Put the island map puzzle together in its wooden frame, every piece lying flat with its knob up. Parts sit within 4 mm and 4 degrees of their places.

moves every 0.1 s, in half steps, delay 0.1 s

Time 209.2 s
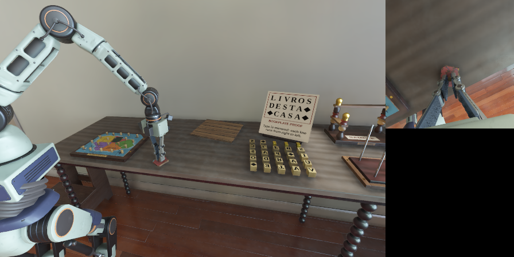C525 R454614427499600500587501451011e396480418

R497450505
R485442524500506500500
R469448544500516500500
R450468550500532500500
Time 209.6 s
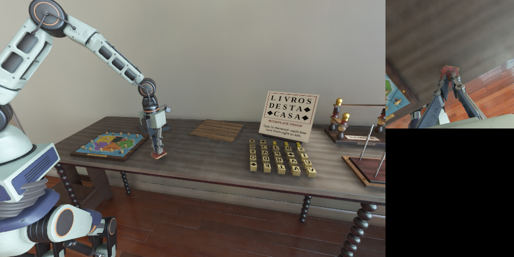C525 R452604431499600500585500448011e391475418

R439486547500548500500
R439496537500556502500
R443500527500558502500
R447500527500560502500e455492529
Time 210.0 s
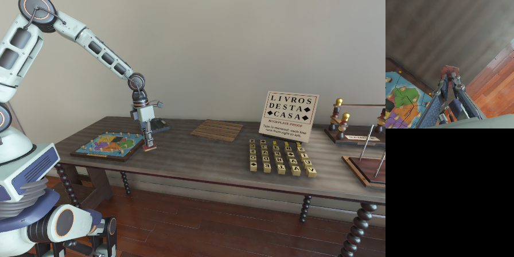C525 R439601440500600500561500421011e380470423

R450500534500560500500
R450500540500560500500
R449500538500560500500
R449500538500560502500
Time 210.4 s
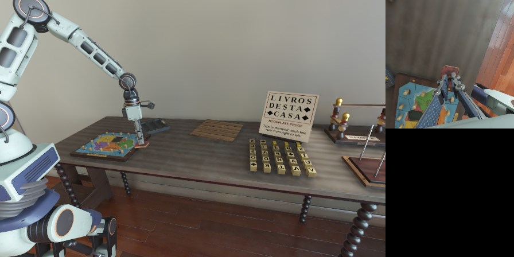C525 R428601447500600500520500402011e370469429

R451500538500560502500
R449500538500562500500
R449500538500560500500
R450500540500560500500
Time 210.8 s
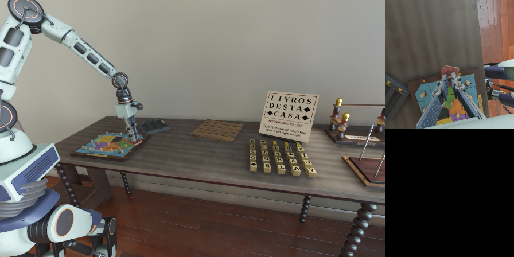C525 R417601456500600500475500403011e360469434

R450502540500562502500
R449500538500560500500
R449500538500560500500
R449500538500560500500
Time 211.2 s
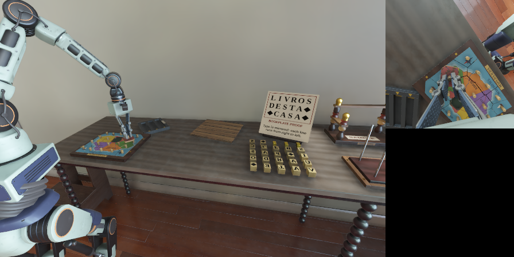C525 R404601465501600500430500428011e346470440

R449500538500560500500
R444500542500560500500
R439502547500558502500
R435506550500544502500
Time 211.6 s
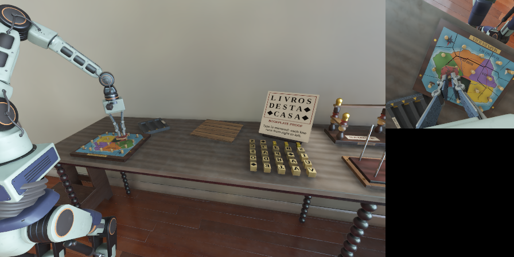C525 R394601473501600499408500460011e337472444

R439512547500530500500
R457524535500516500500
R477532517
R493526506
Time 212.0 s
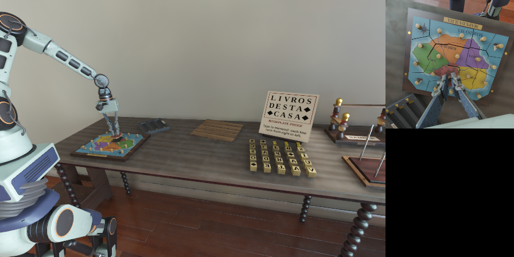C525 R383606482500600498402500479011e327478448

R500514500
hold
R500502500
hold
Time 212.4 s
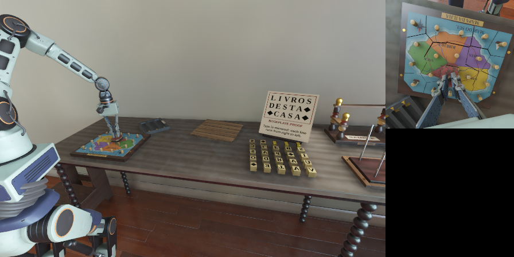C525 R383608482500600499402500479011e328478449

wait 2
R498502500
R497504503
R497506503500502500500
R498510500
R500510500
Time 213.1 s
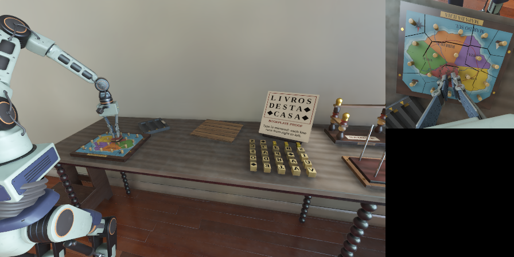C525 R382609483500600499402500480011e328479450

R502510500
R500508500
R500508502
R500506500
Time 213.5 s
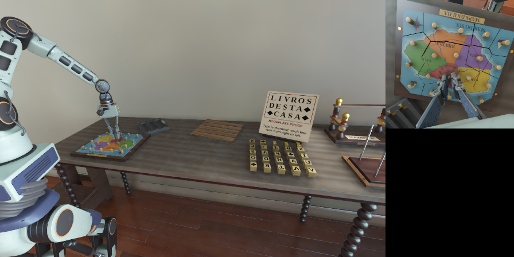C525 R382611482500600499402500480011e328480451

hold
R500500500
hold
hold
R500500500500500500519
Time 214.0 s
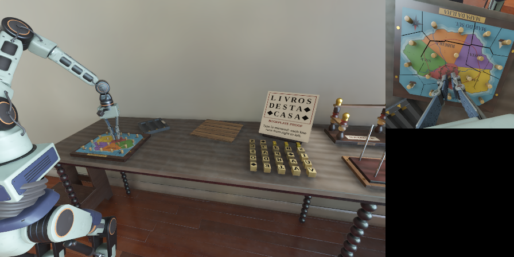C525 R382612483500600499402500480011e328481451

hold
hold
hold
hold
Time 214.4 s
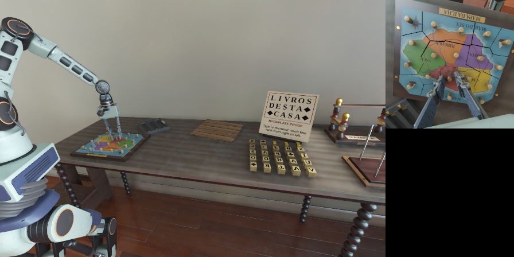C525 R382612483500600499402500480030e328481451

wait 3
R500470500500496500500
R500444500500490500540
R500438498502472500540
R498448498500452500540
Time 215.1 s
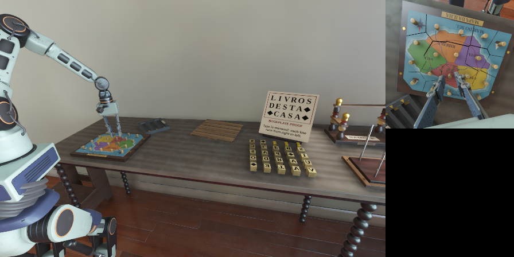C525 R382606483500600499403500477030e327477448

R497454497500442500540
R497462495500440500540
R496464493500438498540
R494462491500438498540e505474466
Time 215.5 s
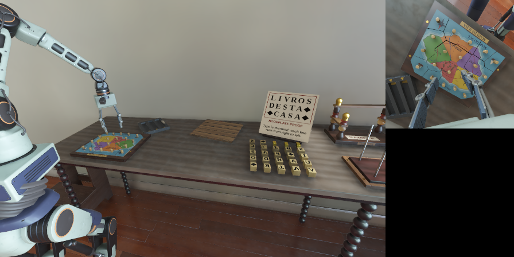C525 R382595482500600500420501441075e329469439

R491462490500440500540
R491464490498440500527
R491466488498440500500
R491466488500440500500
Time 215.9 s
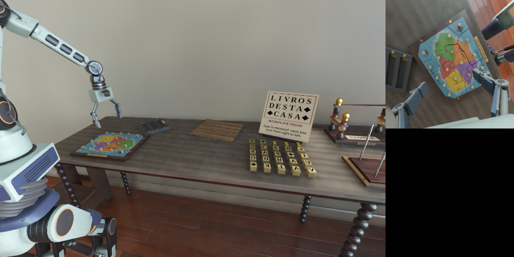C525 R380586479501600500461501408130e332461428

R488466484500440500500
R488464482498442500500
R488464482498454500500
R488466482500472500500
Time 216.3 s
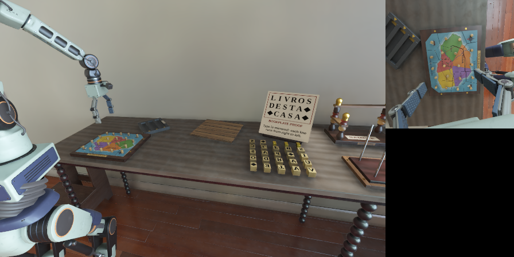C525 R378580476500600500500500400130e334457421

R491480490500486500500
R497494497
hold
hold
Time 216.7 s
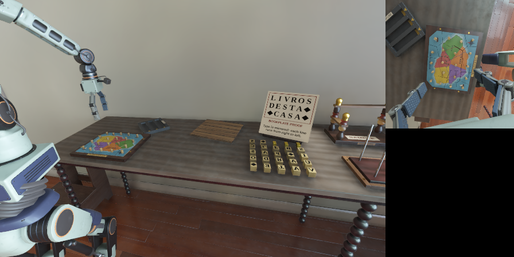C525 R376575474500600501514501401130e335455414

hold
hold
hold
hold
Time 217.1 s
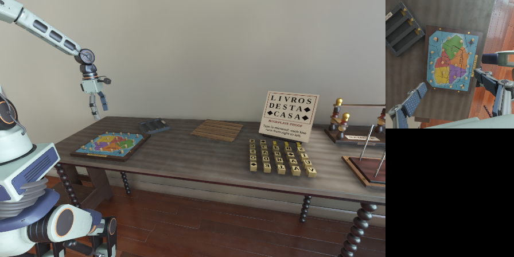C525 R376575474500600500514500401130e335455414

hold
hold
hold
hold
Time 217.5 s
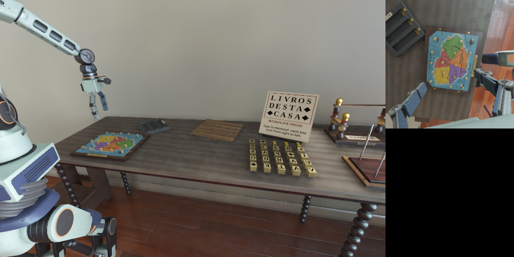C525 R376575474500600500514500401130e335455414

done
